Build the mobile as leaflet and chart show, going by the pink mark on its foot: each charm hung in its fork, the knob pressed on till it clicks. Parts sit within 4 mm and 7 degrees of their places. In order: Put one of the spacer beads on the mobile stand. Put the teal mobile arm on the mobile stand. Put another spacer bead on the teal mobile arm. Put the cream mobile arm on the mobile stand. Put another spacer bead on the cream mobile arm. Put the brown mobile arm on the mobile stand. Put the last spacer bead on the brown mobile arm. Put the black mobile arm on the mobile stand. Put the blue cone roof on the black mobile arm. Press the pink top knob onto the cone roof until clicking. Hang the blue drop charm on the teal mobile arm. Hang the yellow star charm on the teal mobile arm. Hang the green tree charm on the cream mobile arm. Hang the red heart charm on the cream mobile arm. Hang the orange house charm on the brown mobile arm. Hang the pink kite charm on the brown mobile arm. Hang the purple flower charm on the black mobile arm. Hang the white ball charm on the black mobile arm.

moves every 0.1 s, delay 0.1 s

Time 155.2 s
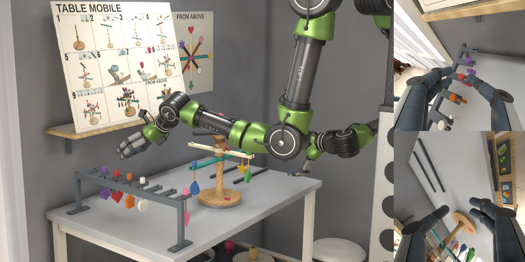C513 R581632700443572541539567436037t500472645i512527647m488526647e688568703 L446608655422562498524534591026t500522645i512479646m488479647e560583599

L491516500501490497500
L494511499
L498504498
hold
hold
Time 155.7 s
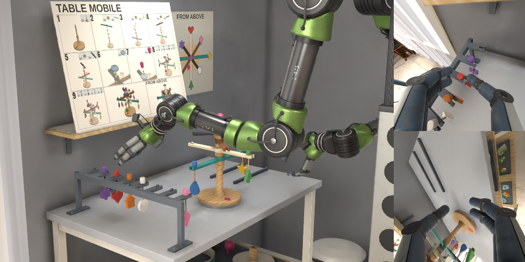C513 R581632700443572541539567436037t500472645i512527647m488526647e688568703 L443613655424564491517532593026t500522645i512479646m488479647e557582601

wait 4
L500499499
hold
hold
L494508498501499500500t500498500i500501500m500502500
L489516497501498500500t500494498i500504499m500505498
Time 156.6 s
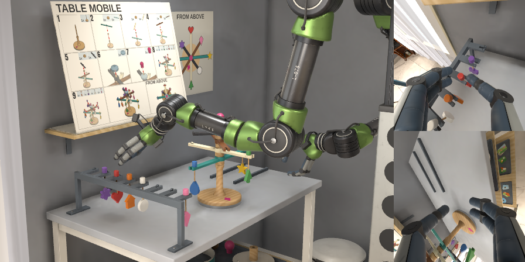C513 R581632700443572541539567436037t500472645i512527647m488526647e688568703 L443613655424564492517532593026t500522645i512479646m488479647e557582601

L487521496t500498500i500501500m500502500
L489518497500499500500m500499500
L493511498t500502501m500498501
hold
hold
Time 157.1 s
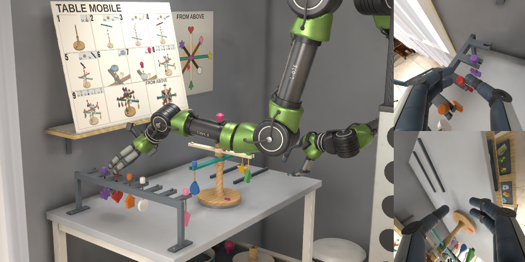C513 R581632700443572541539567436037t500472645i512527647m488526647e688568703 L438620654424564490515532594022t500520645i512481646m488481646e554581602

hold
Lt500494501m500504501
Lt500492499m500509497
Lt500491499m500509497
Lt500490498m500509497
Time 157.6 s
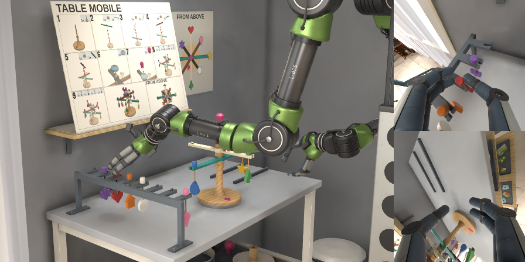C513 R581632700443572541539567436037t500472645i512527647m488526647e688568703 L438620654424564490515532594015t500515645i512481646m488486646e554581602

Lt500490497m500509496
hold
Lm500510496
hold
hold
L503497503
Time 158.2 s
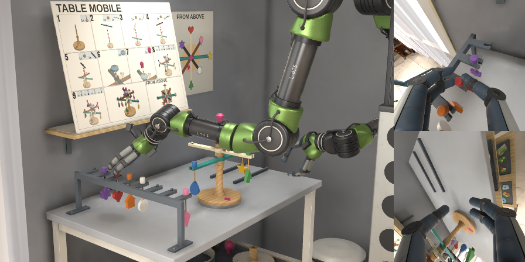C513 R581632700443572541539567436037t500472645i512527647m488526647e688568703 L438620654424564490515532594011t500511645i512481646m488486645e554581602

L507495507
L511495512
L515495516
L519490522500500499500
L524483530
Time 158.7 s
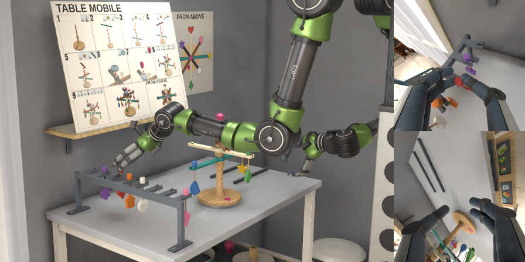C513 R581632700443572541539567436037t500472645i512527647m488526647e688568703 L442619659424564490515532594011t500511645i512481646m488486645e555581602

L530476539499500499500
L537473546
L541473551499501499500
L544476552500503499500
L546482553500504499500
